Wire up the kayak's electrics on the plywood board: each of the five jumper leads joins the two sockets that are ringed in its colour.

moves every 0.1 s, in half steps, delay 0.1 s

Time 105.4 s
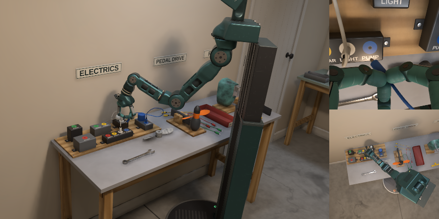C524 R471716687525597504595475521001t500494634i509505638m491505638e536675675

hold
hold
hold
hold
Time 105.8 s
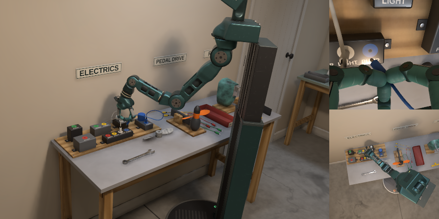C524 R472718687524597505595475521001t500494634i509505638m491505638e537675675

hold
hold
hold
R494518506502502501500
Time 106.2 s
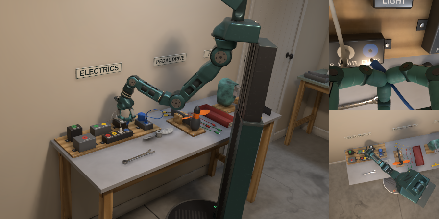C524 R472718687524597505595475521001t500494634i509505638m491505638e537675675

R492534509503502499500t500504497i489494491m511494491
R497532505t500505497i488493490m512493490
R502520497
R507514492
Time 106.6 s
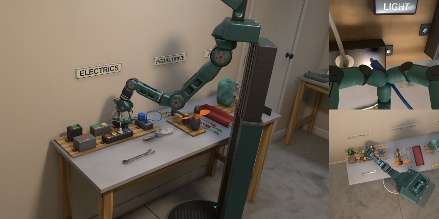C524 R471723688525597505595475519001t500494634i509505638m491505638e537675675

R507510492
R506510494
R505510496
R499510497
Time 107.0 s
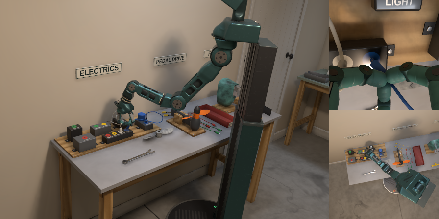C524 R472726687524597506595475519001t500495634i509505638m491505638e538676674

R497510498500500500500
R492508498499500506500
R488504497497500512500
R486504496497500517500
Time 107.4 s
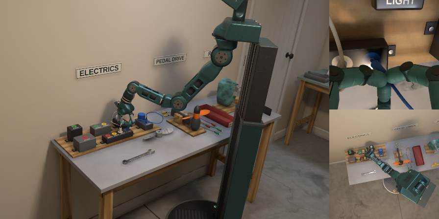C524 R472726687522597505595477519001t500495634i509505638m491505638e539677674

R485504498497500517500
R488504497495500516500
R488506497495500516500
R488506497497498517500
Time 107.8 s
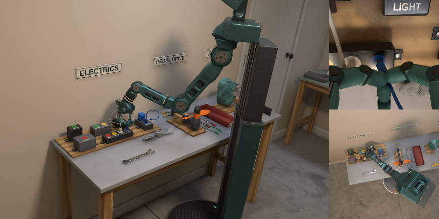C524 R469726687510599502598489519001t500495634i510505638m491505638e543679674

R489506498498498515500
R491506499498500511500
hold
hold
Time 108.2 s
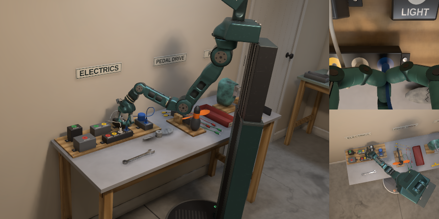C524 R467726686500600501598500520002t500494635i510506638m490506638e547681674

hold
R496508500t500507494i485491487m515491487
R497510498t500508494i484491487m516491487
R497514498
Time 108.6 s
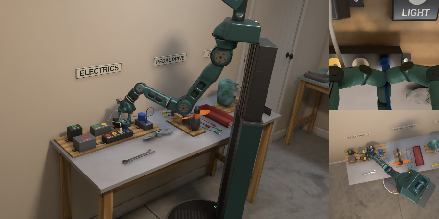C524 R467726686500600501598500520002t500494635i510506638m490506638e547681674

R498518499
R498522499
R498526499
R500528500
